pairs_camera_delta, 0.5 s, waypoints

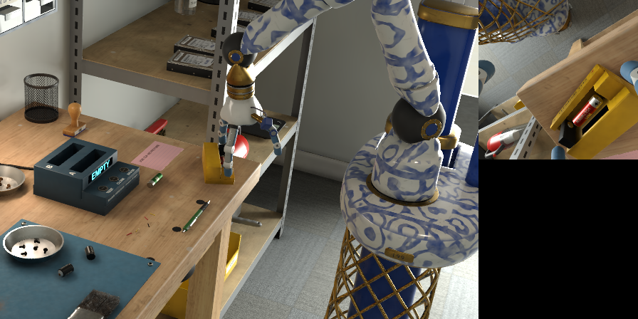R 8 -15 1786, 3 84 54, -99 8 -8, 140, tips 0 -79 146, 67 39 146, -67 39 147. Camera 870, 11 -88 -46

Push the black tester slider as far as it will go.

position x=-2 y=+13 z=+7 rotation rx=+0.0 ry=-0.1 rz=+0.1 grip=-1 thumb thumb_x=+0 thumb_y=+1 thumb_z=+0 index index_x=+0 index_y=+0 index_z=+0 middle middle_x=+0 middle_y=+0 middle_z=+0
